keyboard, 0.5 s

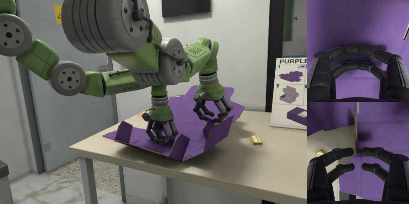R 200 272 843, 16 97 18, -75 0 66, 14, tips 18 -15 131, 18 15 131, -18 15 131, -18 -15 131. L 12 354 859, 0 100 1, -75 0 66, 0, tips 18 5 127, 18 -5 127, -18 -4 128, -18 6 128. Base. Camera 352, -1 22 97, 100 6 0

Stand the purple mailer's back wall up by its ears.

R> a1 f4 x14 thumb 0 5 0 index 0 -7 0 middle 0 -7 0 ring 0 7 0
